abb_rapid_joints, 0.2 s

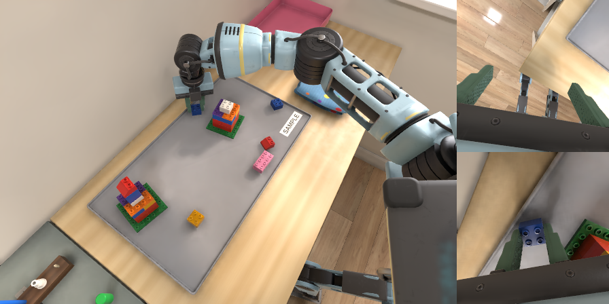R joints 124 49 -104 58 -83 80 -109, 621 -473 807, 0 0 -100, -89 -45 0, 31. L joints 144 37 -84 115 -66 100 -99, 415 133 1024, 0 0 -100, 0 -100 0, 110. Torso joints 329. Base. Camera 415 27 1431, 9 -50 -86, -97 -24 4
T_ROB_R: MoveAbsJ [124.2,49.3,-103.8,58.2,-82.6,80.2,-108.7], vmax, fine, tool0;
T_ROB_R: g_MoveTo 30.8;
T_ROB_L: MoveAbsJ [143.8,36.5,-83.9,114.5,-66.0,99.5,-99.0], vmax, fine, tool0;
T_ROB_L: g_MoveTo 110.0;
Set_torso [329.5];
Set_base [0.0,0.0,0.0];

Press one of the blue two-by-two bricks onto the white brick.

T_ROB_R: MoveAbsJ [124.1,49.3,-103.8,58.1,-82.6,80.1,-108.8], vmax, fine, tool0;
T_ROB_R: g_MoveTo 20.4;
Set_base [-0.1,-0.1,0.0];
